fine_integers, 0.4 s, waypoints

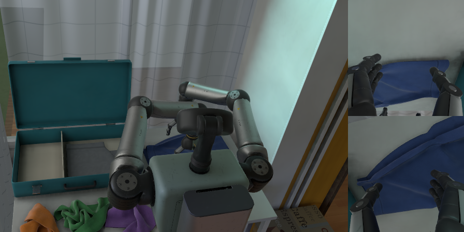R 673 -172 104, 4 0 -100, -11 -99 0, 107, tips 0 -63 145, 23 61 147, 0 62 147, -23 61 147. L 464 -149 112, 0 -1 -100, 11 99 -1, 107, tips 0 63 145, 23 -62 147, 0 -62 147, -23 -62 147. Base. Camera -726 416 1320, 75 -29 -59, -27 -96 13
67350,-17214,10418,31360,-1745,613,10746,0,-6334,14539,2303,6137,14701,0,6182,14685,-2303,6134,14700,46370,-14892,11183,-1719,-31350,178,10729,0,6334,14512,2303,-6176,14697,0,-6165,14664,-2303,-6164,14703,0,0,0

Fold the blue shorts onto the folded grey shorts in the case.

66934,-16984,10423,31267,-1181,501,10778,0,-6361,14532,2303,6146,14691,0,6131,14669,-2303,6140,14690,45798,-15347,11135,-960,-31330,183,10796,0,6368,14504,2303,-6212,14690,0,-6202,14657,-2303,-6201,14696,5,-1,-1
